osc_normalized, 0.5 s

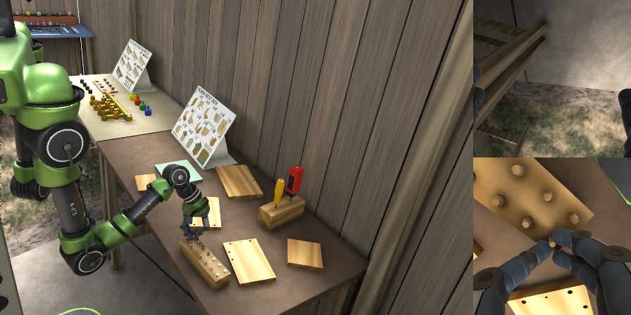R 475 -218 908, 0 -1 -100, -75 66 0, 0, tips 0 -9 146, 12 9 148, -12 7 147. L 255 488 743, 20 21 -96, -97 -7 -22, 126, tips 0 75 145, 12 -74 147, -12 -74 147. Base. Camera -60 -1081 1781, 54 69 -48, 82 -57 11

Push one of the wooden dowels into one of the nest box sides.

[-0.001, 0.002, 0.008, 0.000, 0.000, 0.000, 0.99, 0.000, 0.000, 0.000, 0.000, 0.000, 0.000, 0.000, 0.000, 0.000, 0.000, 0.000, 0.000, 0.000, 0.000, 0.000, -1.00, 0.000, 0.000, 0.000, 0.000, 0.000, 0.000, 0.000, 0.000, 0.000, 0.000, 0.000, 0.000]
